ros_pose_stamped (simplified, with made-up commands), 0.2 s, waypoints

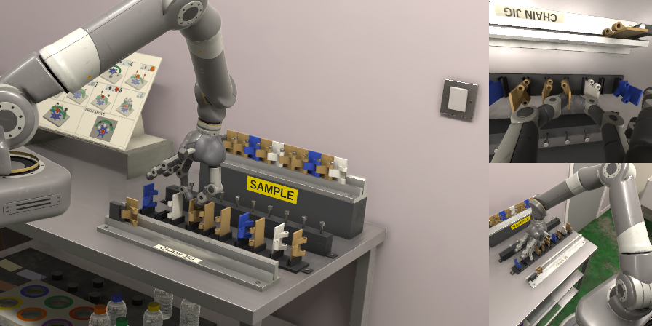R 613 94 96, -4 15 -99, -22 96 15, 8, tips 0 -17 176, 30 125 157, 0 15 178, -30 122 160. Base. Camera -623 -1369 775, 66 69 -29, 74 -67 8
pose: {position: {x: 0.6128, y: 0.0942, z: 0.0963}, orientation: {x: 0.114, y: -0.991, z: -0.076, w: 0.009}}
gripper: {position: 0.0082}
thumb: {thumb_x: 0.0000, thumb_y: -0.0166, thumb_z: 0.1762}
index: {index_x: 0.0303, index_y: 0.1248, index_z: 0.1568}
middle: {middle_x: 0.0000, middle_y: 0.0149, middle_z: 0.1782}
ring: {ring_x: -0.0303, ring_y: 0.1216, ring_z: 0.1598}
base: {forward: 0.0000, left: 0.0000, turn_left: 0.000}

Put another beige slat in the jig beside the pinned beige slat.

pose: {position: {x: 0.6129, y: 0.0942, z: 0.0951}, orientation: {x: 0.114, y: -0.990, z: -0.076, w: 0.009}}
gripper: {position: 0.0000}
thumb: {thumb_x: 0.0000, thumb_y: -0.0106, thumb_z: 0.1762}
index: {index_x: 0.0303, index_y: 0.1241, index_z: 0.1566}
middle: {middle_x: 0.0000, middle_y: 0.0099, middle_z: 0.1782}
ring: {ring_x: -0.0303, ring_y: 0.1250, ring_z: 0.1565}
